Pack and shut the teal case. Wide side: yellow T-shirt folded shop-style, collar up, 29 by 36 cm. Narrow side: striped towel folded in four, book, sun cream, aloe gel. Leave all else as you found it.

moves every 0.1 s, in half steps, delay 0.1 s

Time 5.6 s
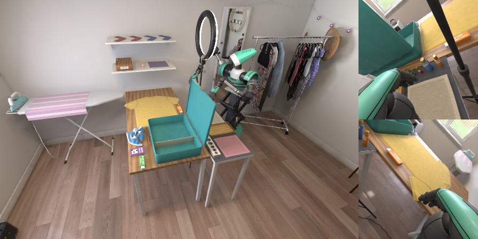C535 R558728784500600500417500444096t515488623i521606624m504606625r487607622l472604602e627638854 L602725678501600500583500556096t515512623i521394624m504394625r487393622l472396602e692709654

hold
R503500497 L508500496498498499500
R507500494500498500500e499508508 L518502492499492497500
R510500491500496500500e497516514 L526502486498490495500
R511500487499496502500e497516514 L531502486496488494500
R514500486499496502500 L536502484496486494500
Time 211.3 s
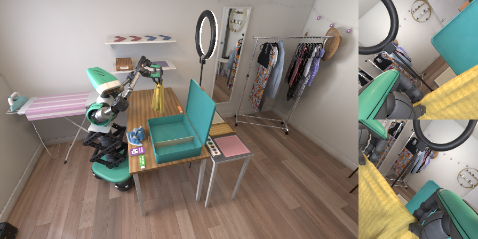C535 R461655609531594516583465544001t518533624i522550626m505549626r488547622l472549609e396660521 L459655660534594503406534493003t512468624i522451625m505450627r487452622l472451610e376676701

B506460519
B508450523
B509444527
B510440530
B510439530
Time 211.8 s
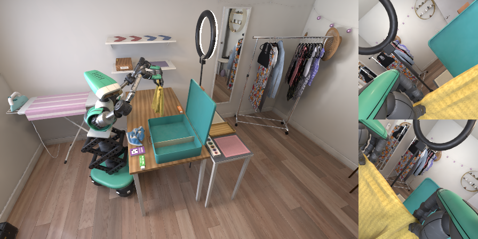C535 R464655597529594519579465550001t518533624i522550626m505549626r488547622l472549609e407660505 L459655647534594505407534486003t512468624i522451625m505450627r487452622l472451610e373676683

B510440529
B509445527
B507453524
B506462519
B504474513
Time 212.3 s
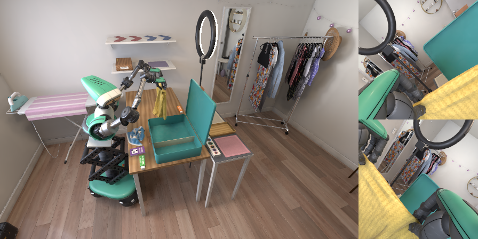C535 R472655582527594522573465558001t518533624i522550626m505549626r488547622l472549609e424660485 L461655631533594509409534476003t512468624i522451625m505450627r487452622l472451610e371676658

B502487507
hold
hold
hold
hold
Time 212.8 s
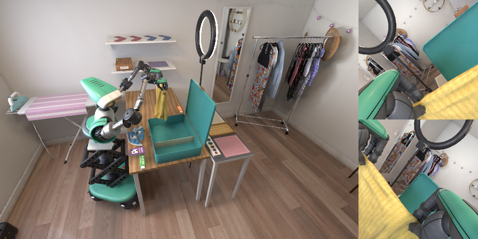C535 R473655580527594522572465560001t518533624i522550626m505549626r488547622l472549609e428660481 L461655629533594510410534474003t512468624i522451625m505450627r487452622l472451610e371676652

hold
hold
hold
hold
hold
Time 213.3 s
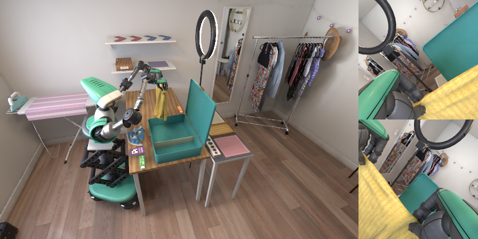C535 R473655580527594522572465560001t518533624i522550626m505549626r488547622l472549609e428660481 L461655628533594510410534474003t512468624i522451625m505450627r487452622l472451610e371676652

hold
hold
hold
hold
hold
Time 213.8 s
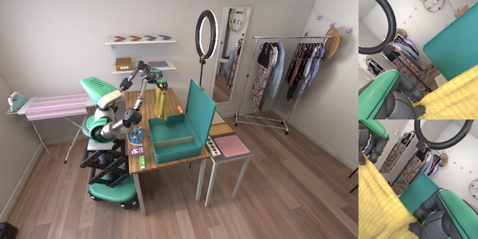C535 R473655580527594522572465560001t518533624i522550626m505549626r488547622l472549609e428660481 L461655629533594510410534474003t512468624i522451625m505450627r487452622l472451610e371676652

hold
hold
hold
hold
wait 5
R505498491 L505498491
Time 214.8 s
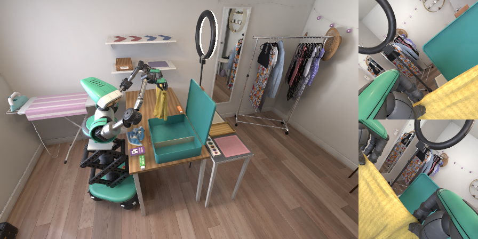C535 R473655580527594522572465560001t518533624i522550626m505549626r488547622l472549609e428660481 L461655629533594510410534474003t512468624i522451625m505450627r487452622l472451610e371676652

R513498481 L513498481
R521500472 L521498472
R525500467 L526498465501502498500
R528498466 L530498466
R528498470501502498500 L530500471
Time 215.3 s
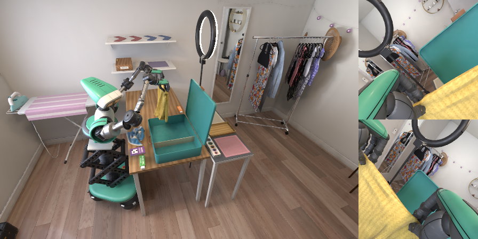C535 R478655574527594522572465560001t518533624i522550626m505549626r488547622l472549609e429662477 L466655622534594510410535475003t512468624i522451625m505450627r487452622l472451610e375675649

R529498473 L529500473
R531500475 L529498474499502497500
R532498476 L530498477
R532498478 L532498478
R531500480503500499500 L533500480501500498500
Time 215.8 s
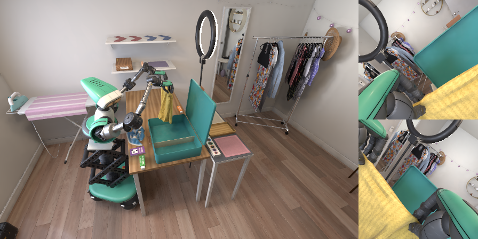C535 R487655567527594522572465559001t518533624i522550626m505549626r488547622l472549609e430665474 L475655615534594509410535475003t512468624i522451625m505450627r487452622l472451610e382673644

R532502482e500502494 L532500482
R533502485501502498500 L534502483501500498500
R535502485 L535502485501502498500
R537504486501500498500 L537504486501502496500e513496481
R539506487 L538506489e514494480
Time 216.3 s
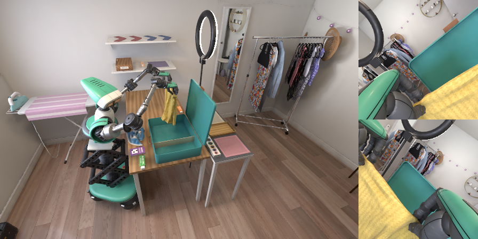C535 R496656562528593523572464558001t518533624i522550626m505549626r488547622l472549609e431666474 L485656611535593509410537477003t512468624i522451625m505450627r487452622l472451610e388672637

R540506489503502499500 L540506489
R540506491 L542506490501500498500
R541508494501500496500 L541508494
R540508496501500496500 L540508496500502496500
R536506496501502498500 L535508498
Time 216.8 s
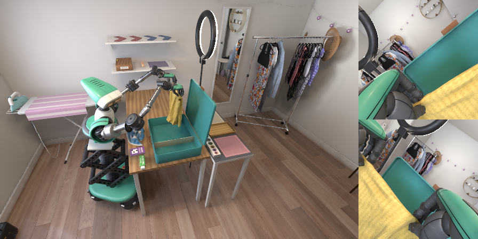C535 R508658560530592524572462558001t518533624i522550626m505549626r488547622l472549609e432668476 L496658608537593510410538477003t512468624i522451625m505450627r487451622l472451610e393671630

R526504499 L526506499
R513502499 L513502499
hold
hold
hold
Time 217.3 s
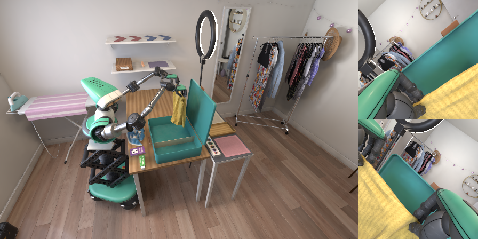C535 R513659559531592524572461557001t518533624i522550626m505549626r488547622l472549609e433669479 L501659608538592509411539478003t512468624i522451625m505450627r487451622l472451610e396672626

hold
hold
R498498499 L498498499
R498496499 L498496499
hold
